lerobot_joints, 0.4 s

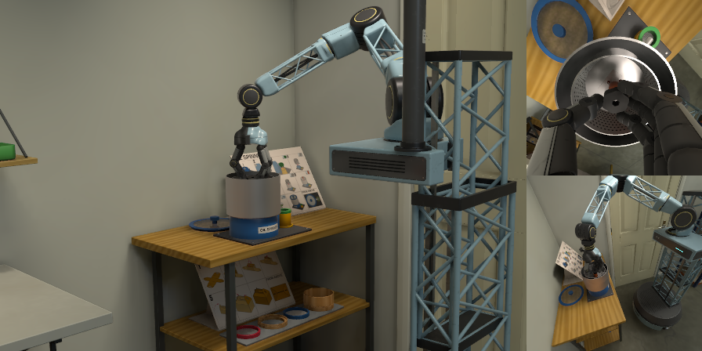R joints 46 61 65 108 -68 61 -163, 703 -19 211, 2 -3 -100, -84 -55 0, 38, tips 0 -29 176, 30 14 175, 0 32 179, -30 15 176. Torso joints 640. Camera -914 1641 569, 68 -72 -15, -73 -68 -2
{"j1.pos": 45.8, "j2.pos": 61.3, "j3.pos": 64.9, "j4.pos": 107.6, "j5.pos": -68.5, "j6.pos": 60.5, "j7.pos": -163.5, "grip.pos": 25, "thumb_x.pos": 0.0, "thumb_y.pos": -29.4, "thumb_z.pos": 176.4, "index_x.pos": 30.3, "index_y.pos": 14.1, "index_z.pos": 174.7, "middle_x.pos": 0.0, "middle_y.pos": 32.2, "middle_z.pos": 178.5, "ring_x.pos": -30.3, "ring_y.pos": 15.4, "ring_z.pos": 175.8, "t1.pos": 640.3}

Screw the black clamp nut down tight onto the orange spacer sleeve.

{"j1.pos": 44.8, "j2.pos": 62.5, "j3.pos": 65.0, "j4.pos": 104.8, "j5.pos": -65.0, "j6.pos": 64.1, "j7.pos": -166.4, "grip.pos": 15, "thumb_x.pos": 0.0, "thumb_y.pos": -14.6, "thumb_z.pos": 172.4, "index_x.pos": 30.3, "index_y.pos": 12.8, "index_z.pos": 173.8, "middle_x.pos": 0.0, "middle_y.pos": 12.6, "middle_z.pos": 172.8, "ring_x.pos": -30.3, "ring_y.pos": 15.3, "ring_z.pos": 175.8, "t1.pos": 640.4}
